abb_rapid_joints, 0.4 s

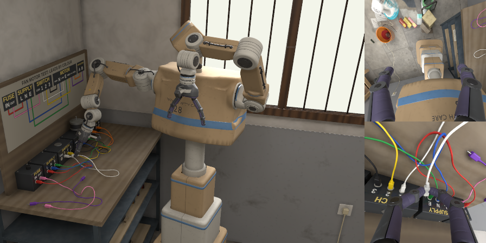R joints 60 102 -105 120 -34 -38 58, 206 -595 90, 26 -34 -90, 80 61 0, 5, tips 0 -7 145, 0 14 146. L joints 141 5 -91 99 -84 51 -84, 275 69 452, 0 0 -100, 0 -100 0, 126, tips 0 75 146, 0 -74 147. Torso joints 633. Base. Camera 1457 618 981, -83 -40 -38, -44 90 3
T_ROB_R: MoveAbsJ [60.1,101.8,-104.9,120.3,-33.6,-37.8,58.1], vmax, fine, tool0;
T_ROB_R: g_MoveTo 4.6;
T_ROB_R: Set_thumb [0.0,-7.3,144.5];
T_ROB_R: Set_index [0.0,13.9,146.2];
T_ROB_L: MoveAbsJ [141.1,4.9,-91.3,98.6,-84.2,50.7,-84.0], vmax, fine, tool0;
T_ROB_L: g_MoveTo 126.1;
T_ROB_L: Set_thumb [0.0,74.6,146.0];
T_ROB_L: Set_index [0.0,-74.0,146.6];
Set_torso [633.1];
Set_base [0.0,0.0,0.0];

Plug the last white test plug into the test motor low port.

T_ROB_R: MoveAbsJ [56.6,114.7,-116.9,121.2,-16.6,-34.4,52.5], vmax, fine, tool0;
T_ROB_R: g_MoveTo 0.0;
T_ROB_R: Set_thumb [0.0,23.1,123.6];
T_ROB_R: Set_index [0.0,-33.8,110.6];
T_ROB_L: MoveAbsJ [141.1,4.9,-91.4,98.5,-84.2,50.7,-84.2], vmax, fine, tool0;
